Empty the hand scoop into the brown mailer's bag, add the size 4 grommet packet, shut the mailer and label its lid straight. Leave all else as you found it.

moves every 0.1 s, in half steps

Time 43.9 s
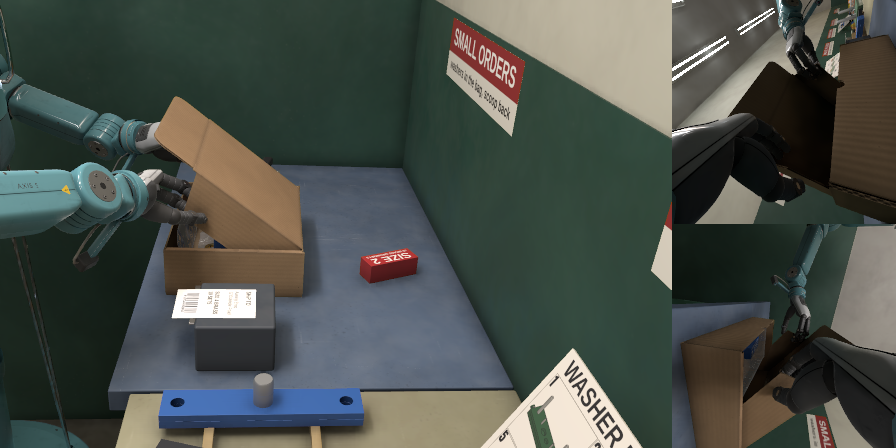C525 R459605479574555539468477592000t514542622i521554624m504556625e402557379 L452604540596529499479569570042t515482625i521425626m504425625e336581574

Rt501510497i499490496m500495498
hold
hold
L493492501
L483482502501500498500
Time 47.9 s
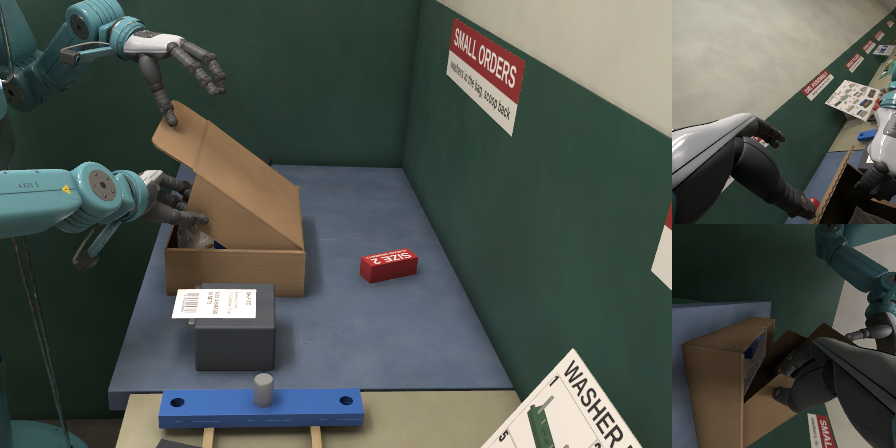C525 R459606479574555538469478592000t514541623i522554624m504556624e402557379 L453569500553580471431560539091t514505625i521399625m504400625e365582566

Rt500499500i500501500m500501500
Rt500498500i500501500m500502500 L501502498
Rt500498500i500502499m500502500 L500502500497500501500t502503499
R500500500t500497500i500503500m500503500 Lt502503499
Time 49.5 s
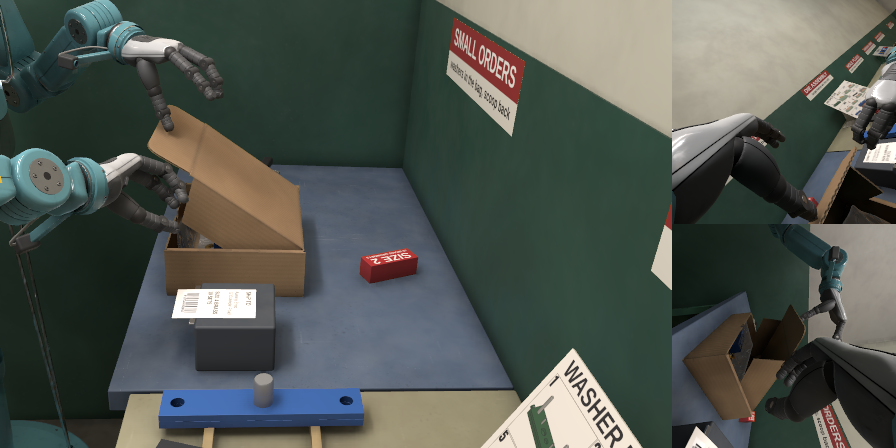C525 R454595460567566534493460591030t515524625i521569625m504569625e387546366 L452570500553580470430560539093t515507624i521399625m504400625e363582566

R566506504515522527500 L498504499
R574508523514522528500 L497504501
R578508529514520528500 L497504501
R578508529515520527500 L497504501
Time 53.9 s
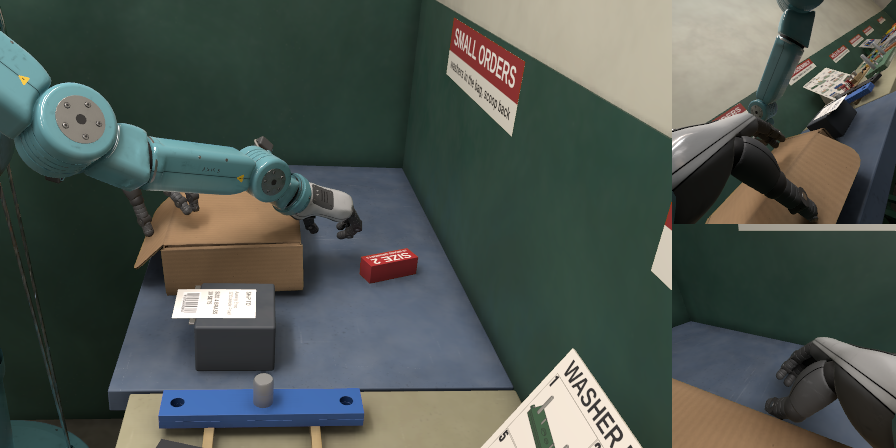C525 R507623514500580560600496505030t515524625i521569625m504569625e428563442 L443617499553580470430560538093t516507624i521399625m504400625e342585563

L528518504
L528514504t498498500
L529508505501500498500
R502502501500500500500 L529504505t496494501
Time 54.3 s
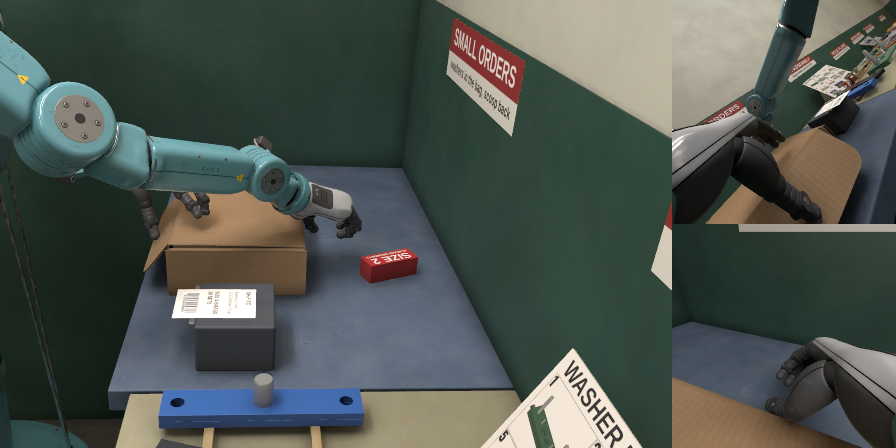C525 R507623514500580560600496505029t515526625i521569625m504569625e428563442 L447617499551581471429559539096t520512623i521399625m504400625e347585563

L526490503501502498500t494492501
L522478501503502499500t491489502
Rt499495500 L522464501504500500500t489487503
Rt499493500 L521454500506500506500t489487503
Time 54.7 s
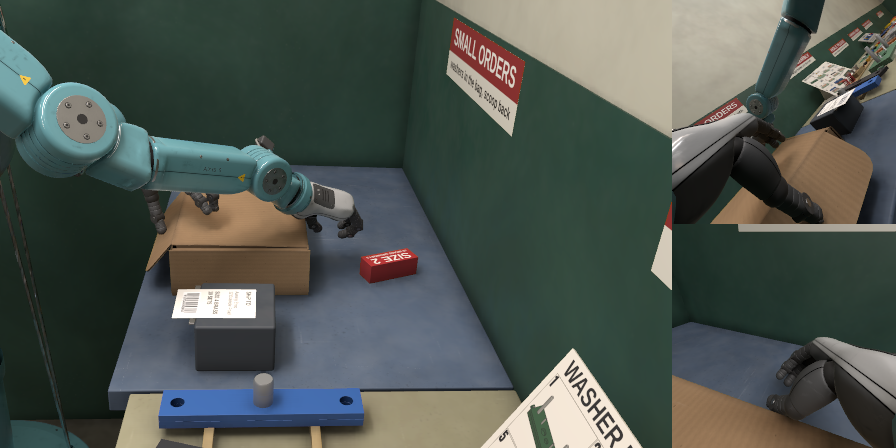C525 R508623514500580560600496505026t516529624i521569625m504569625e428563442 L450615499549583472427556540096t520512623i521399625m504400625e351585564

L523450499508502511500t489487503
Rt499492500 L526454498510502515500t492488502
Rt500493500 L529466498511502517500
R500502500 L528482495511500517500t503503499
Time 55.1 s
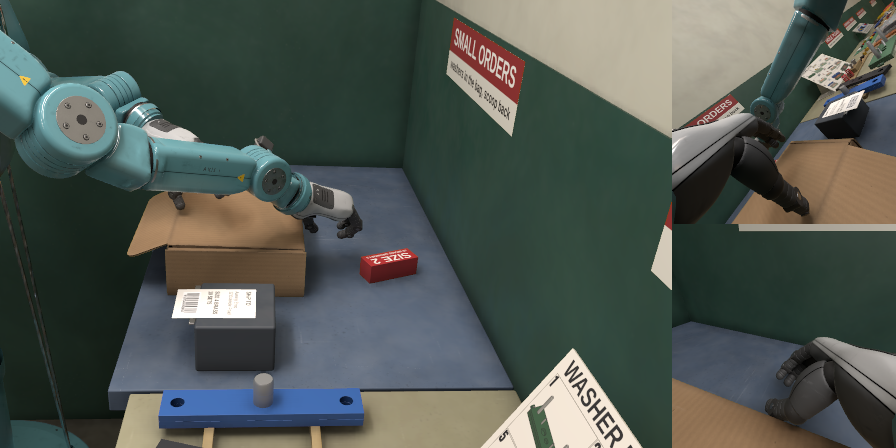C525 R507623514500580560600496505032t515523624i521569625m504569625e428563442 L455606499538590478422544544084t509499626i521399625m504400625e362583566

L524506497510500515500t506507499
L516522500508500511500t506508499
Rt500499500 L503528499506500510500
Rt500500501 L490526497505500512500
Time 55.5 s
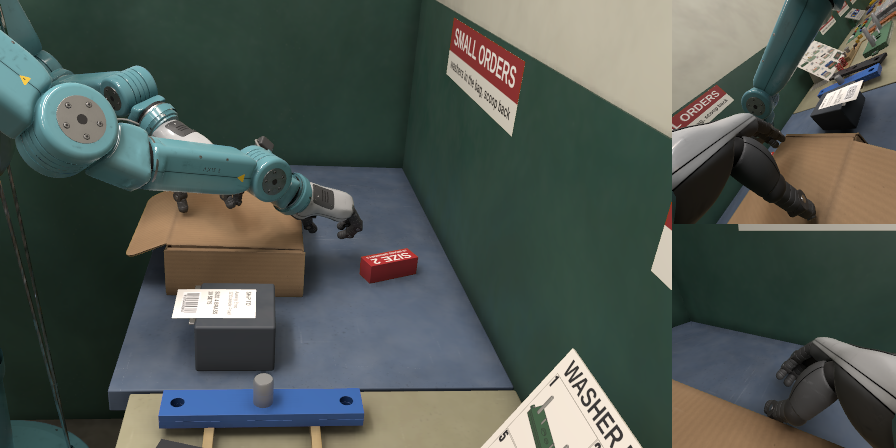C525 R508623514500580560600496505033t515521624i521569625m504569625e428563442 L458609499530594484418534546092t515507624i521399625m504400625e368582564

Rt500501501 L484518496507500516500
L484514496511500517500
Rt500502500 L489514494512500520500
L496514495513500523500
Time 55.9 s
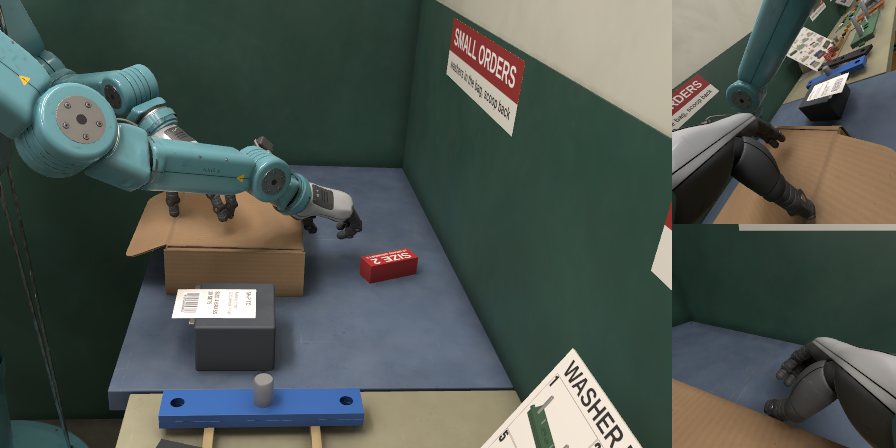C525 R507624514500580560600496505032t515522625i521569625m504569625e428563442 L455613499517598491414520548091t514506625i521399625m504400625e372581562

Rt500502499 L500514496513500523500t501502499
L502512496513500523500t501502499
Rt500501500 L501510498510500519500
L501508498509500516500
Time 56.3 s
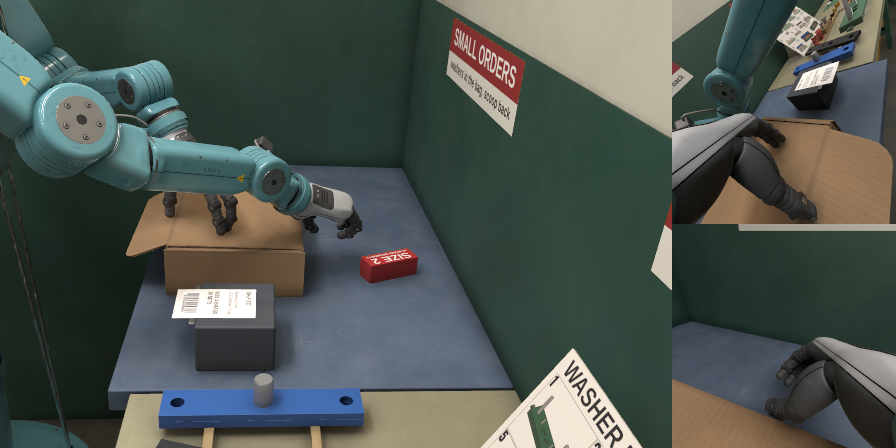C525 R507624514500580560600496505030t515524624i521569625m504569625e428563442 L454615498502600499413502549093t515508624i521399625m504400625e379578558

L500510500507500513500t500500501
L500512500506500510500
L497514501504500509500m500499501
Lt500499500
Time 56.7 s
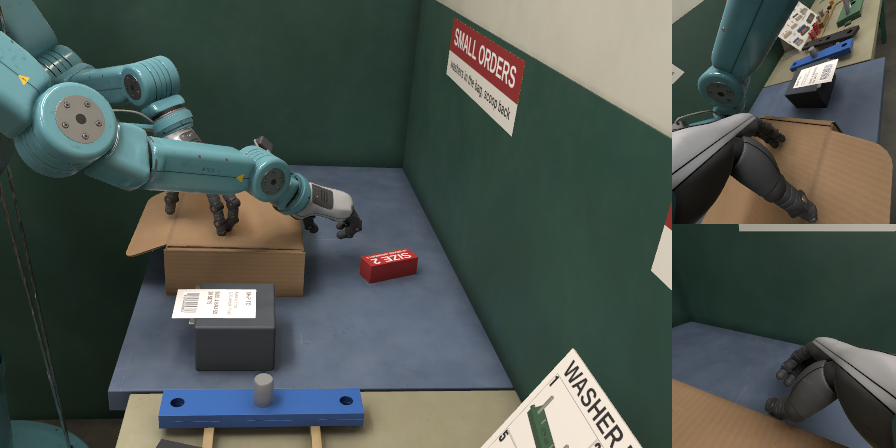C525 R507623514500580560600496505030t515524624i521569625m504569625e428563442 L455614498497600502413496549093t515508624i521400625m504400624e382577556

L496516503
hold
Lm501498502
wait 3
Lm501497502
R503502499
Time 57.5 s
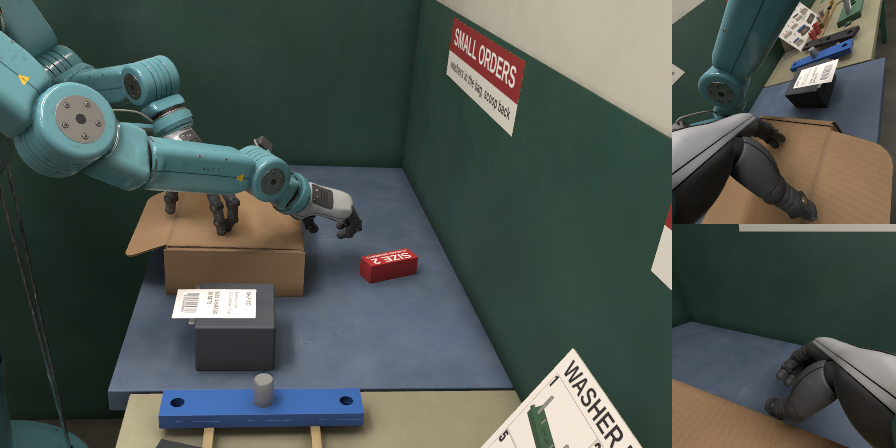C525 R507623514500580560600496505030t515524624i521569625m504569625e428563442 L455614498497600502413496549092t515507624i521400625m504401625e382577556

hold
Lm501496501
hold
hold
L495516502501500503500m500495500
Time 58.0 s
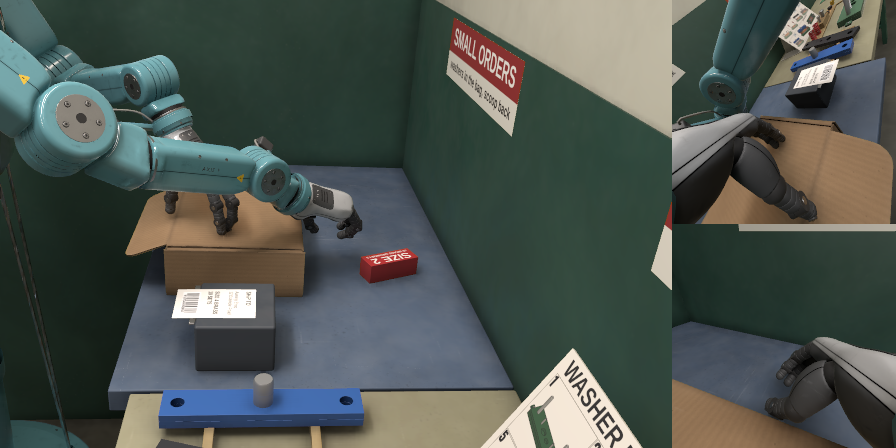C525 R507623514500580560600496505030t515524624i521569625m504569625e428563442 L455614498497600502413497549092t515507624i521400625m504400626e382577556

L489514503498500499500
L482512504495500493500
L480506503492502486500
L477498501489502483500
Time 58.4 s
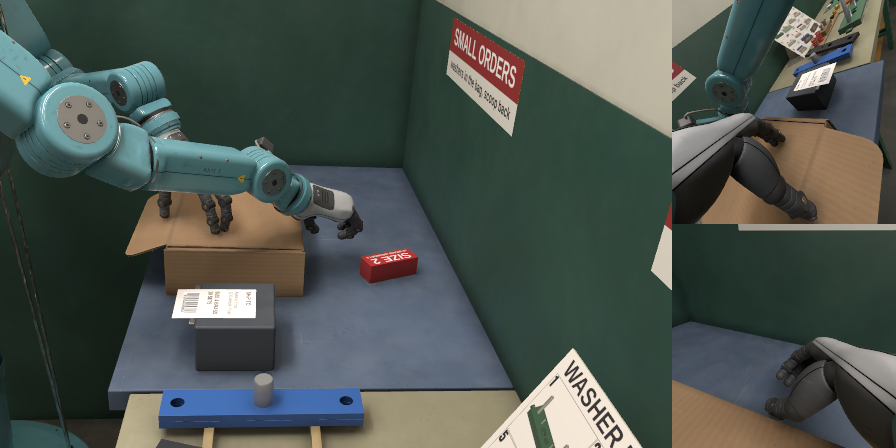C525 R508624514500580560600496505030t515524624i521569625m504569625e428563442 L452615498506600497413507549095t515507624i521400625m504395626e376580559

L476492503486500479500m501502500
L476492503486500476500m500503500
L477494505486500476500m500503499
L477496505486500476500
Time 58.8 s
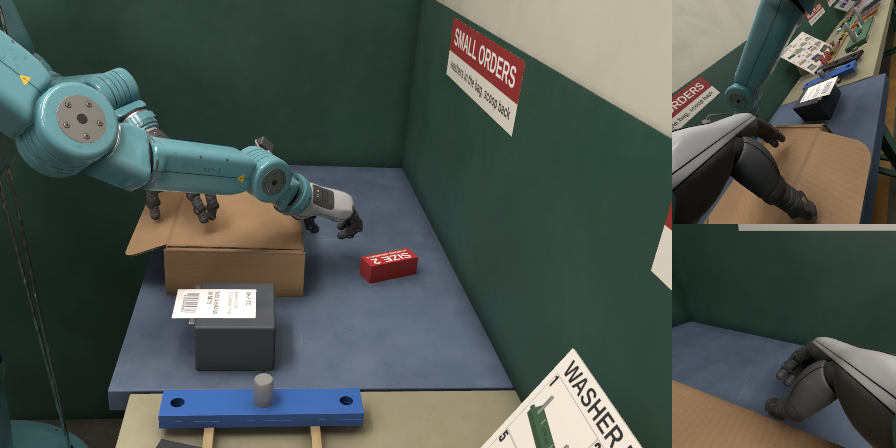C525 R508624514500580560600496505030t515524624i521569625m504569625e428563442 L447613499523596487416526547093t515507624i521400625m504399625e364583564

L477500504486500476500m500501500
L477502504487500477500
L477504504487500477500
L476506503486500476500
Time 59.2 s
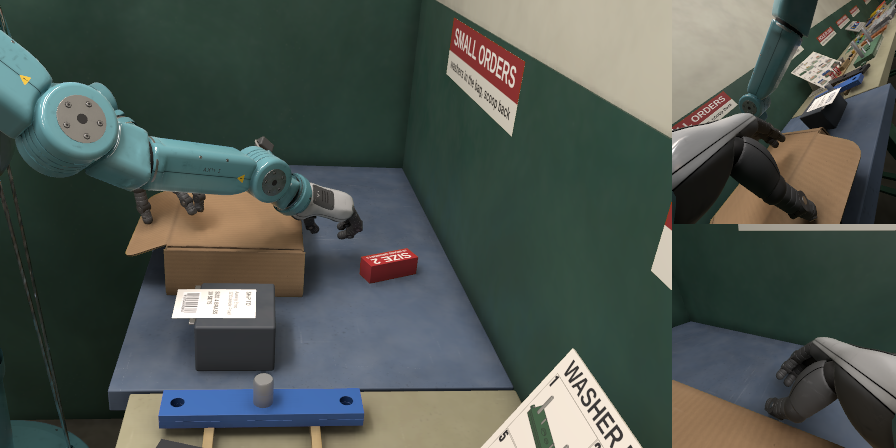C525 R508624514500580560600496505030t515524624i521569625m504569625e428563442 L443613499539589478422545543093t515507624i521400625m504399625e351584567

L478508502487500477500
L486514504490500481500
L496520503492500486500
L505526503495500493500
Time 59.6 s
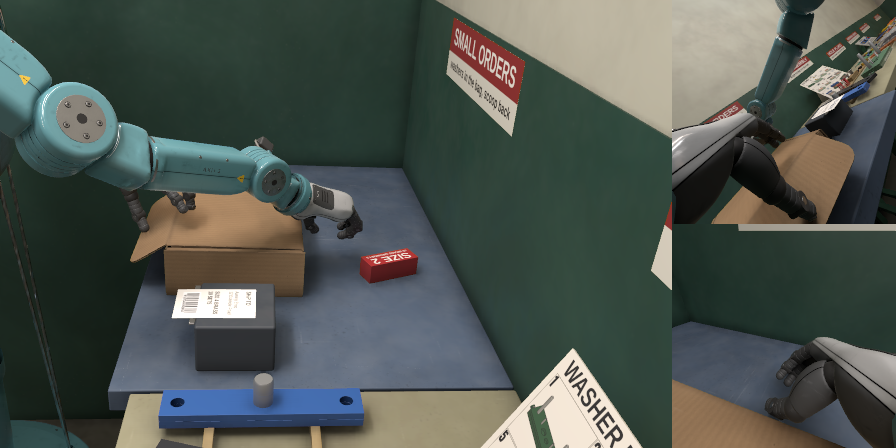C525 R508624514500580560600496505030t515524624i521569625m504569625e428563442 L441615499549582472428557540092t515507624i521400625m504399625e342584566

L515530501
L521528503
L526522503
L526516503
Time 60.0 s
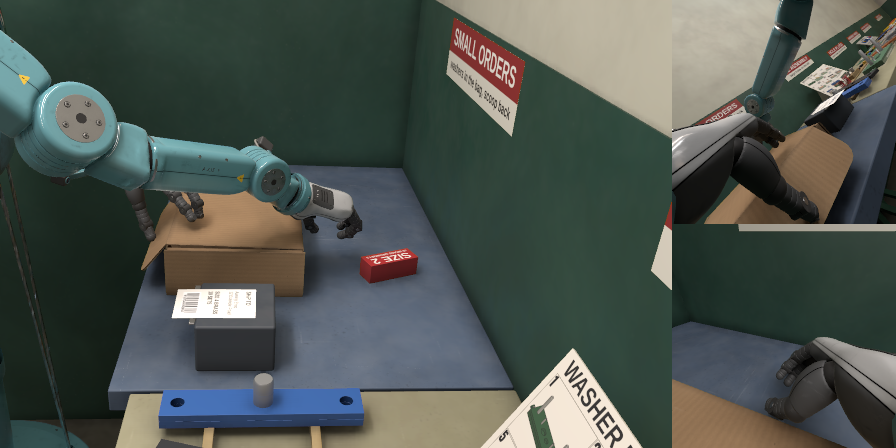C525 R507623514500580560600496505030t515524624i521569625m504569625e428563442 L445619500550582471428557539095t517510624i521400625m504399625e345585565

L524512502501500498500t498498501
L521508503t497497501
L516506504t496494502
Lt495492502
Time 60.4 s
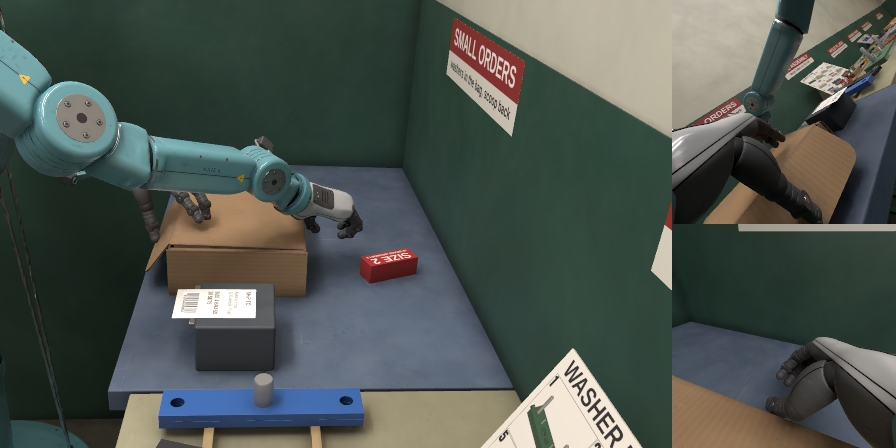C525 R508623514500580560600496505028t515526624i521569625m504569625e428563443 L447619500549582471428557539096t519512623i521400625m504399625e348585565

Rt499498500 Lt494491502
Rt499497500 Lt493490502
L508506502t492490502
Rt500495500 Lt492489502
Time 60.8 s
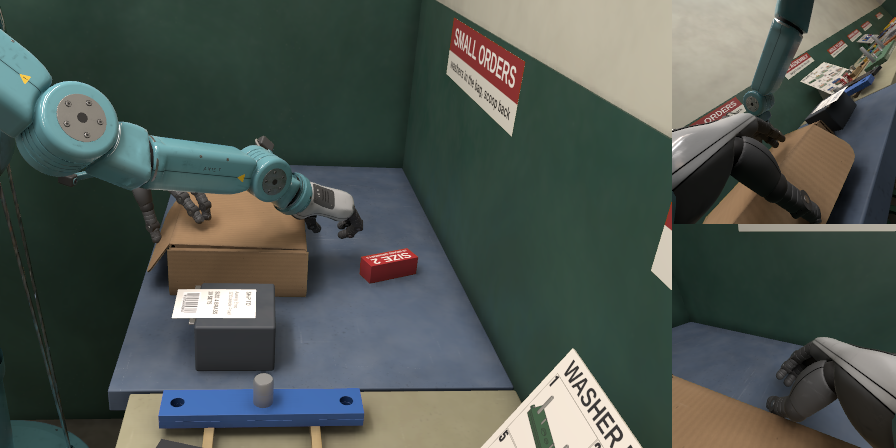C525 R508623514500580560600496505027t515527624i521569625m504569625e429563443 L447619500549582471428557539096t518511624i521400625m504399625e348585565

Lt491489502
Rt500494500 Lt491488502
Rt499494501 L510504503t491488502
Rt499493501 L512502502501502494500t491488502
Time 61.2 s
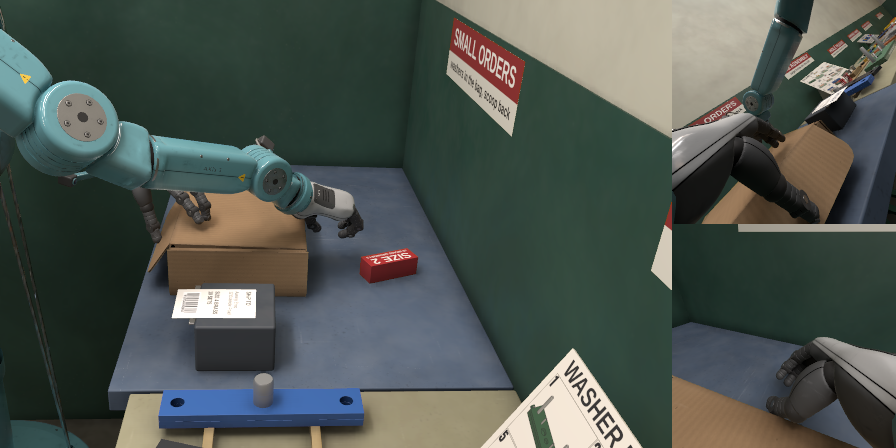C525 R508623514500580560600496505028t515526624i521569625m504569625e429563443 L447620500549582471428557539095t517510624i521400625m504399625e348585565

L517500502499502493500t491487502
Rt500493501 L520496504500502491500t491486502
Rt500492501 L522494505
L523490504t490484502
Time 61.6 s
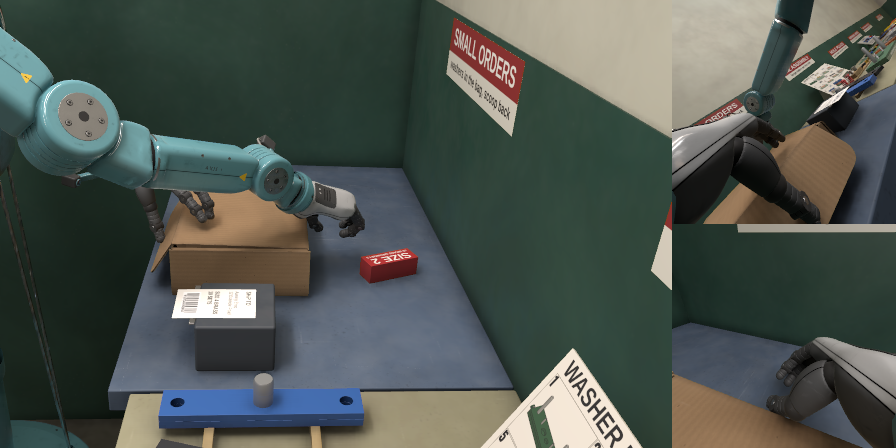C525 R508623514500580560600496505026t515528624i521569625m504569625e429563443 L449619500551581471429558539096t517512623i521400625m504399625e349585565

Rt499489501 L523488504t490482502
L520488504t489480502
Rt499488501 Lt489479502
Rt499487500 L514490503t489478503
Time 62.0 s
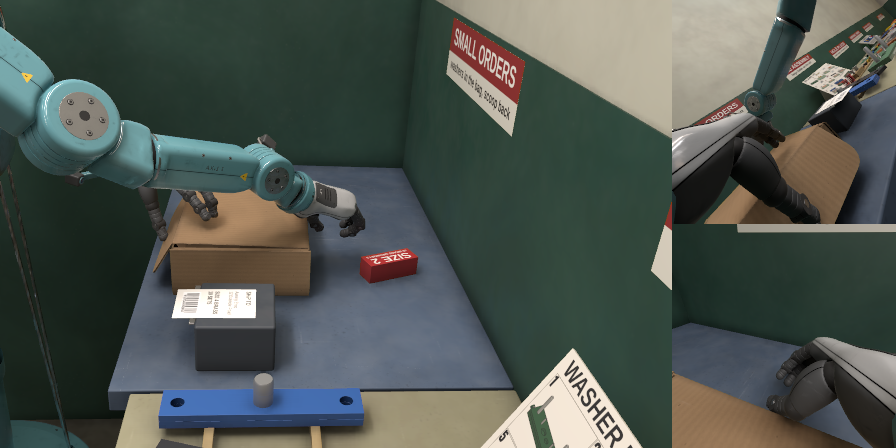C525 R509623514500580560600496505026t515528624i521569625m504569625e429563443 L450618500551581471429558539096t517512623i521400625m504399625e350585565

Rt499486500 Lt489477503
Rt499485500 Lt489476503
Rt499484501 Lt488475503
Lt488474503
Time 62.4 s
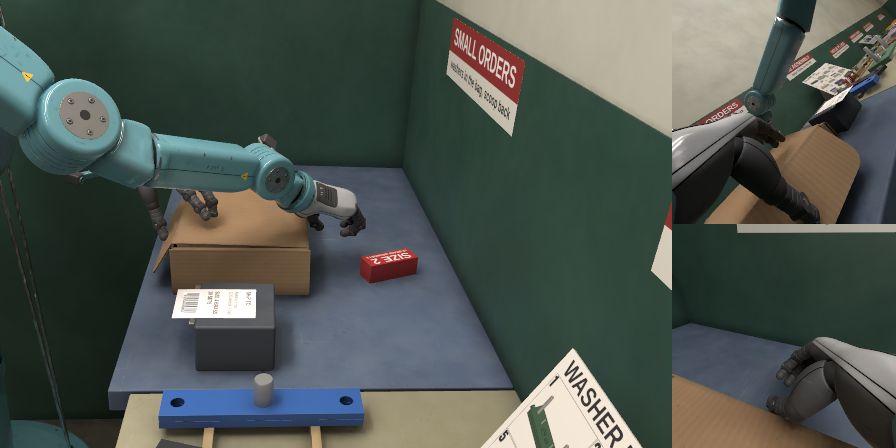C525 R509622514500580560600496505027t516528624i521569625m504569625e429562443 L450618500551581471429558539096t516511623i521400625m504399625e350584565

Rt499483501 L515490501t488474502
L517488502t488473502
Rt498483501 L521482503t488473502
L523478504t488473502
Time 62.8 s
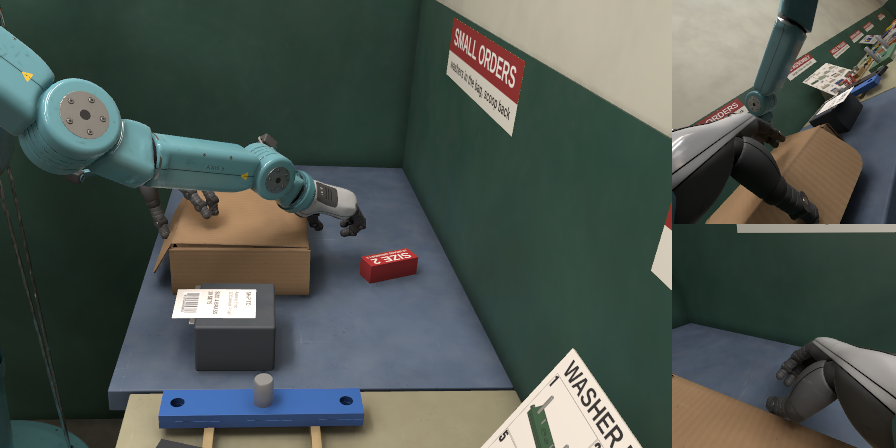C525 R509622514500580560600496505028t515526624i521569625m504569625e429562443 L450617500550581471429558539096t516510624i521400625m504399625e351584566

Rt498482501 L525478505t488473502
L525480505t488472502
L524480502500502491500t487472502
L523482504t486471502
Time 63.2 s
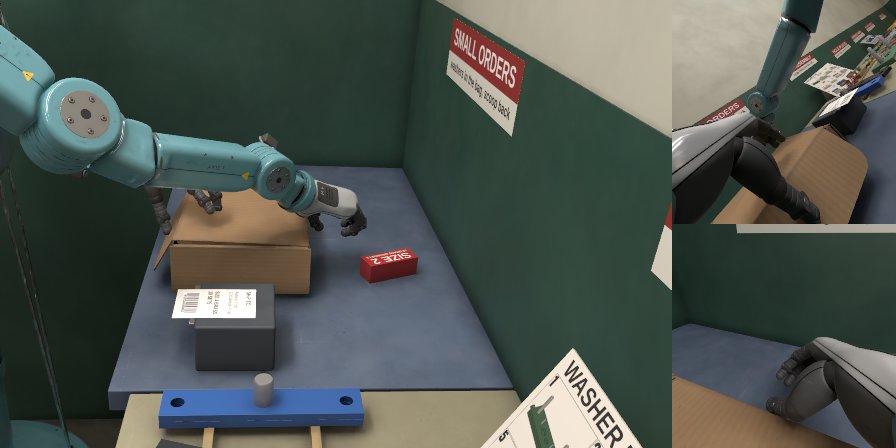C525 R509622514500580560600496505028t515526624i521569625m504569625e429562443 L451615500550581471429558539096t517511623i521400625m504399625e352584566

Rt499482500 Lt486470502
Lt485469502
Rt500481500 Lt485468502
Rt500480500
Lt484468502
Rt500479500 L519488503
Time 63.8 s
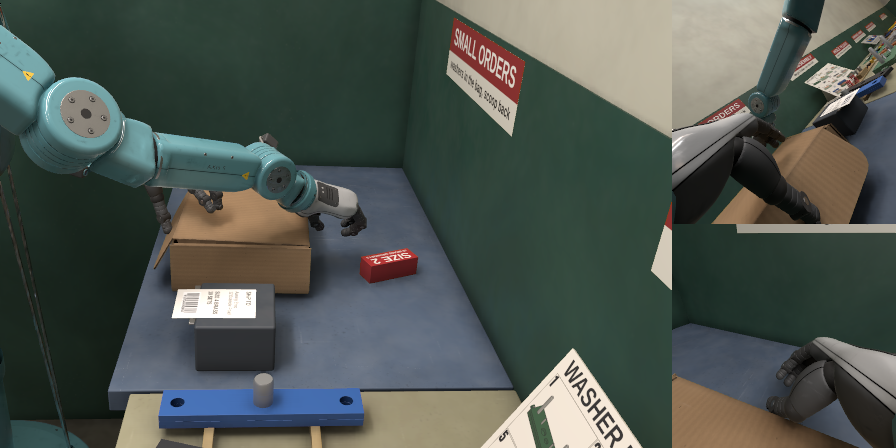C525 R509622514500580560600496505028t515527624i521569625m504569625e430562443 L452615500550581471428558538096t517512623i521400625m504399625e352584566

Rt499478500
L517486502t484468502
L514486503
Rt500479500 L514486503
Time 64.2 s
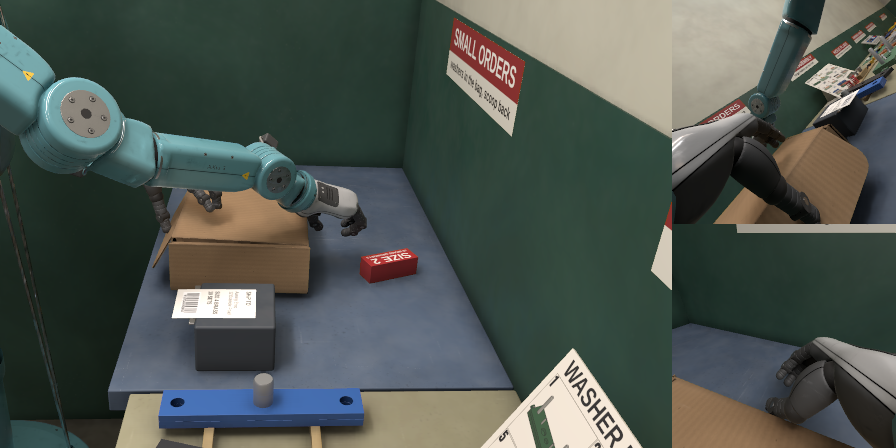C525 R509622514500580560600497505030t515525624i521569625m504569625e430562442 L451614500550581471429558538096t516512623i521400625m504399625e352584566

L514488503t484468502
Lt484468502
hold
Rt499480500
Rt499481500
hold
Rt499482500
Rt499483500
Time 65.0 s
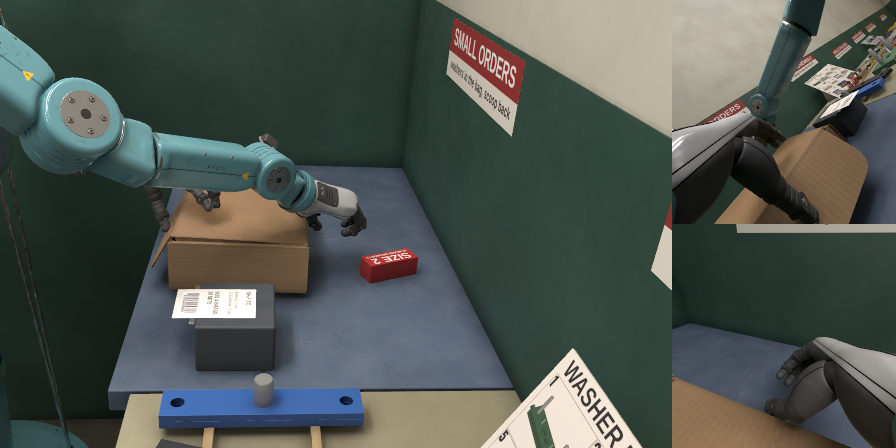C525 R509622514500580560600497505031t515523624i521569625m504569625e430562442 L451614500551581471429558538096t515512623i521400625m504399625e351584566

L516490504
Rt499484500
L514490503
L512490502
Rt499485500 L511490504
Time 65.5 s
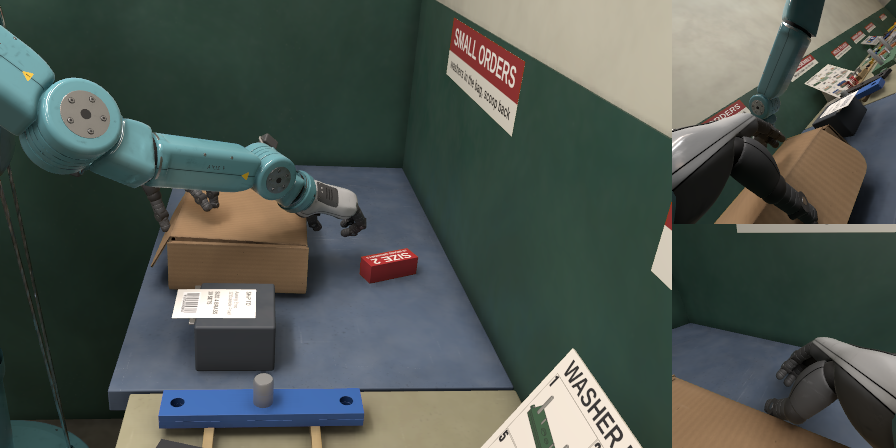C525 R509622514500580560600497505031t515523624i521569625m504569625e429562442 L450614500551581471429559539096t514511623i521400625m504399625e350584566

L511490504
Rt499486500 L512490502
L512490502
Lt488472502
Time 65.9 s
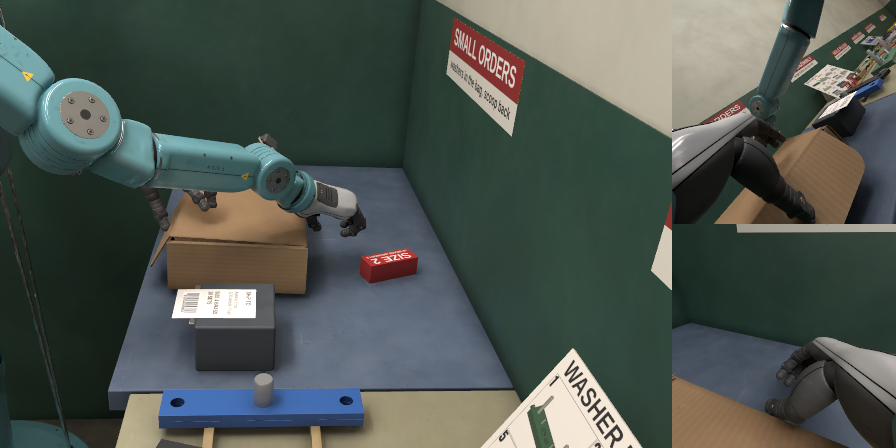C525 R509622514500580560600497505031t515523624i521569625m504569625e429562442 L449614500551581471429559539094t512508624i521400625m504399625e350584566

Rt499487501
Lt490473501
hold
Rt499487500
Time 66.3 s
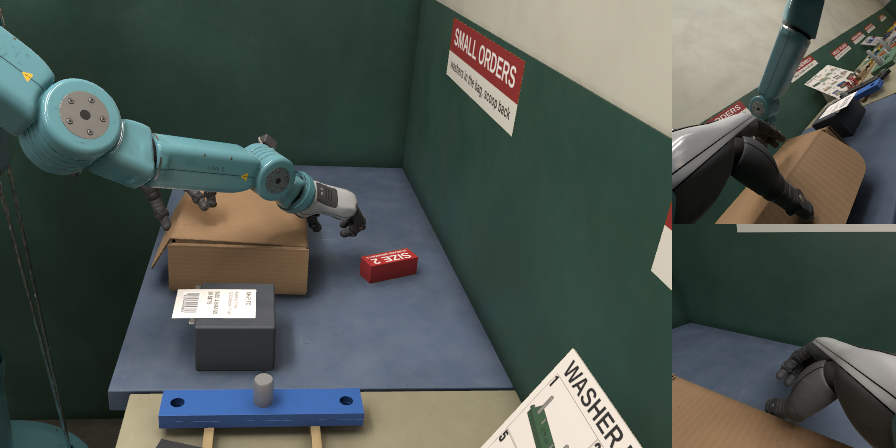C525 R509623514500580560600497505031t515523625i521569625m504569625e429562442 L450614500551581471429559539088t511503625i521400625m504399625e350584566

Rt500488500 Lt492479501
Lt493481501
Rt500488500 Lt493482501
Lt494486501i500497500m500497500
L511496501t494493499i500492497m500492498
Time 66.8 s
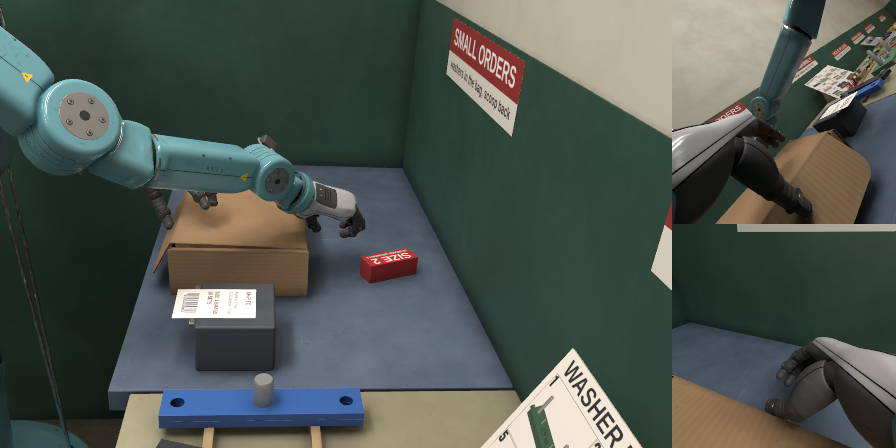C525 R509623514500580560600496505030t515524625i521569625m504569625e429562442 L450614500551581471429559539089t512503625i521399625m504398626e350584566

Rt500488500 L509500500t494500497i500491496m500490497
L506504501t494503497
Rt500490500 L502510501501502494500t495503497i500496498
L497514501t496504497
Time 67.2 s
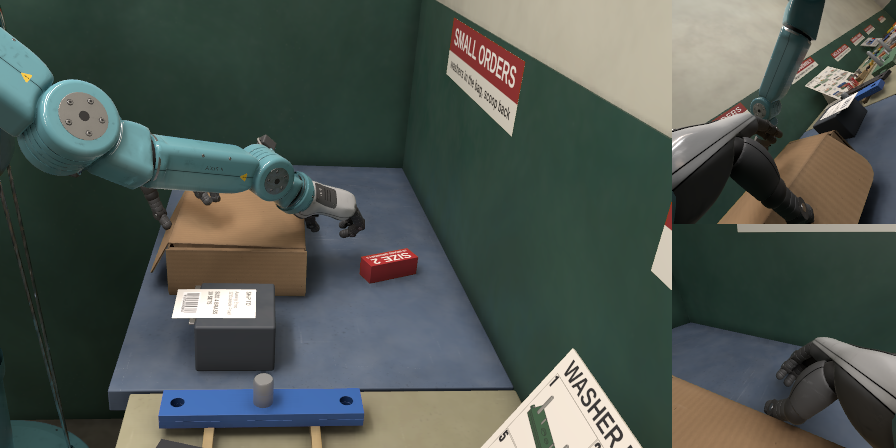C525 R508623514500580560600496505033t515522624i521569625m504569625e429563442 L450614499553580470431561539096t511509622i521390621m504389623e349584566

L495518502t496505497
Rt500493500 L496518500500500496500t498505498
Rt500495500 L496518500t499504499
Rt500496500 L494516499500502496500t500502500
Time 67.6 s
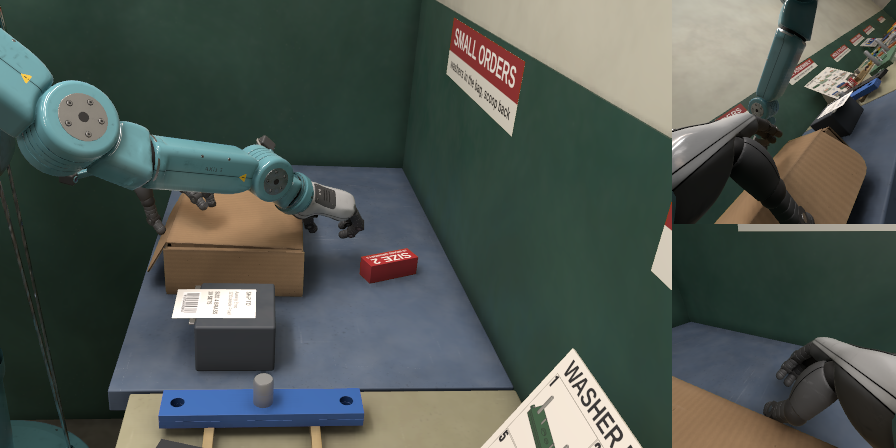C525 R508623514500580560600496505035t515519624i521569625m504569625e429563442 L448616499554579471432562539096t510515619i521389621m504389623e347585564

Rt500497500 L494514499t501501500
Rt500498500 L496512500t502501501
Rt500499500 L498510499499500497500t503500501
Lt503500501
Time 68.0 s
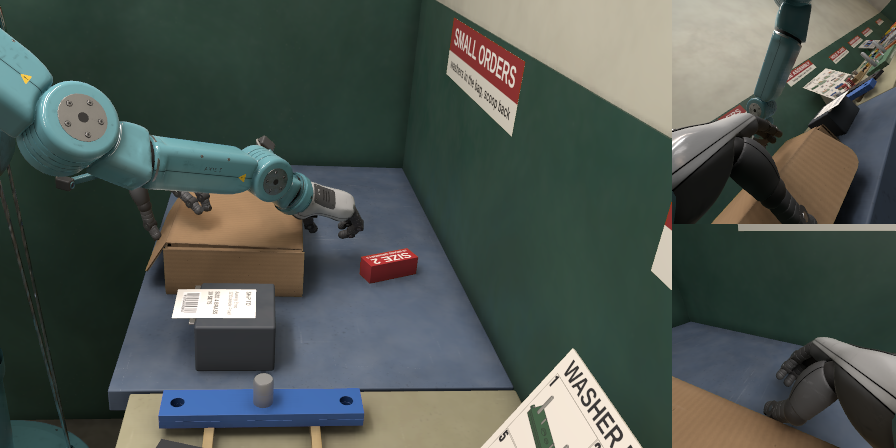C525 R508623514500580560600496505034t515520624i521569625m504569625e429563442 L447618499555578470433563540096t512518620i521389621m504389623e345585564

Rt500500501 Lt503499501
Lt503499501
Rt500500501 Lt503499501
Rt501501500 Lt503499501
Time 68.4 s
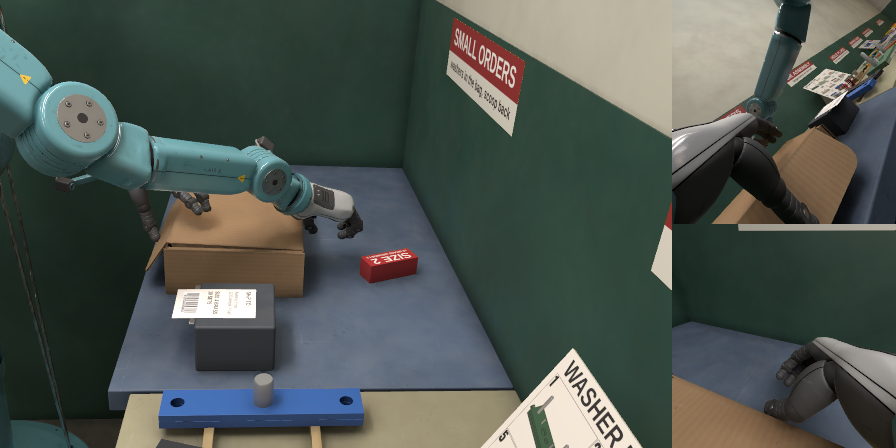C525 R508623514500580560600496505033t515522625i521569625m504569625e428563442 L447618499556578470433563540096t514518620i521389621m504389623e345585563

R500502500 Lt503498501
L500506500t503498501
Rt500501499 L498510499
L496512498t503498500
L496514498t502498500
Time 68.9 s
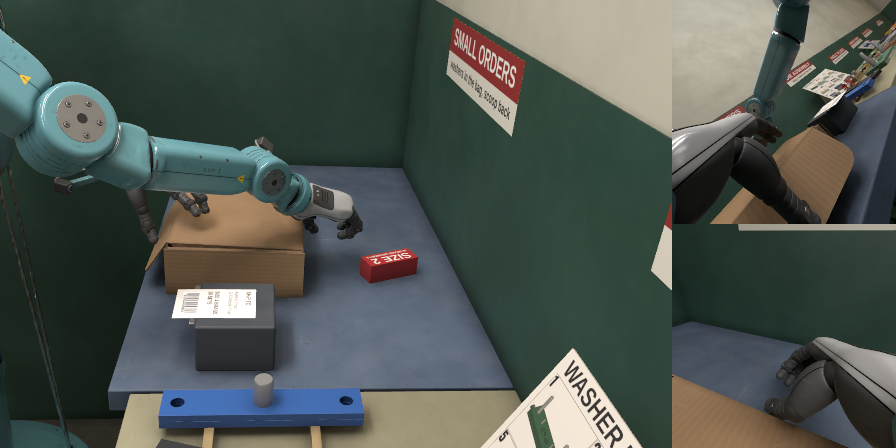C525 R508624514500580560600496505030t516524624i521569625m504569625e428563443 L446619499556578470433563540096t516517621i521389621m504389623e345585563

L496518500
L498518499
L501518498
L504516500t499501500
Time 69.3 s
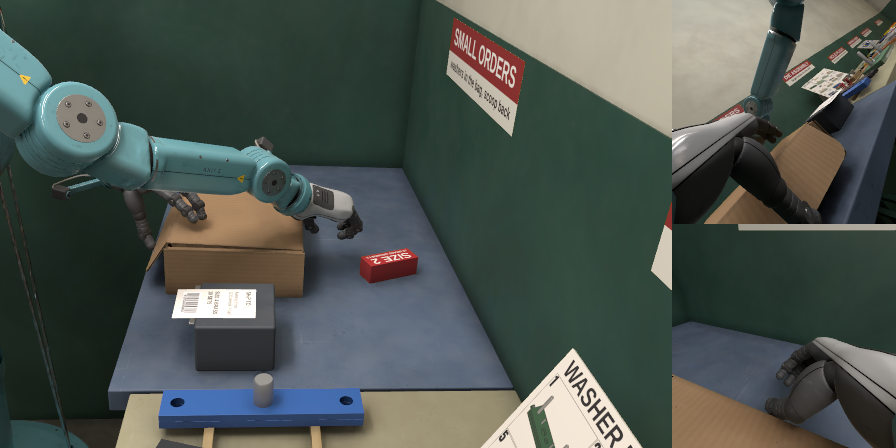C525 R508624514500580560600496505030t516524624i521569625m504569625e428563443 L445622499555578470433563540096t518516620i521389621m504389623e344585562

L506512501
Rt499500501
Lt497500500
Lt496499500
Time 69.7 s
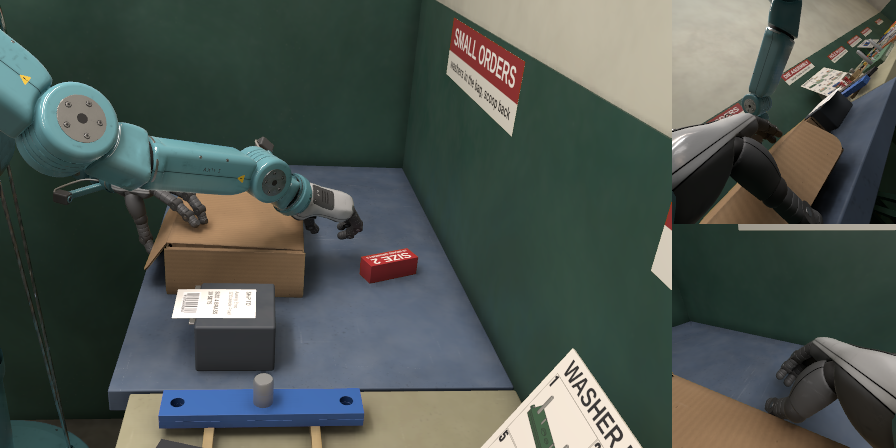C525 R508624514500580560600496505030t515524625i521569625m504569625e428563443 L445624499556578470433563539096t518518620i521389621m504389623e344585561

hold
Lt496499500
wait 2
Lt496499500
Rt499498499
hold
